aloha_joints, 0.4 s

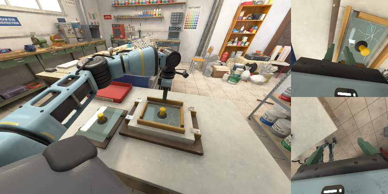R joints 4 123 38 112 121 -87 38, 429 -350 197, 0 0 -100, 0 -100 0, 110. L joints 129 29 -95 69 98 -93 -31, 625 217 104, 1 0 -100, -94 -34 -1, 32. Torso joints 386. Base. Camera 194 50 425, 66 46 -59, 57 -82 0
[2.253, 0.514, -1.662, 1.206, 1.719, -1.621, -0.538, 0.29, 0.072, 2.152, 0.655, 1.949, 2.112, -1.512, 0.671, 1.00, 0.386, 0.000, 0.000, 0.000]

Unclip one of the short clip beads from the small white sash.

[2.316, 0.583, -1.684, 1.314, 1.767, -1.639, -0.213, 0.29, 0.069, 2.151, 0.654, 1.950, 2.111, -1.510, 0.671, 1.00, 0.387, 0.000, 0.000, 0.000]
